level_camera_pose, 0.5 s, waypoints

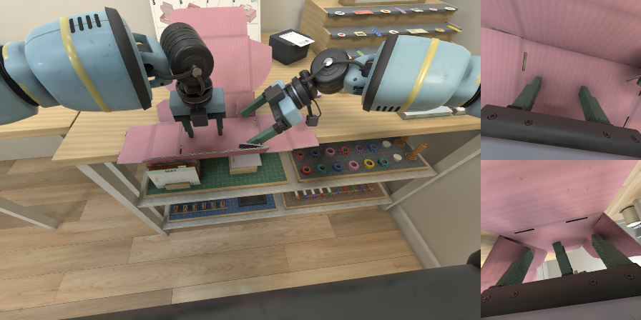R 22 327 351, -78 62 -10, 13 1 -99, 100. L -92 346 352, -2 99 17, 99 0 12, 64. Base. Camera 1162, 0 80 60, 100 0 0
R505582338422562490513501401100 L477586338498599517599500512064 B500500500

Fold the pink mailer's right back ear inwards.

R505582344422562490513501401090 L477588338497599516599501512065
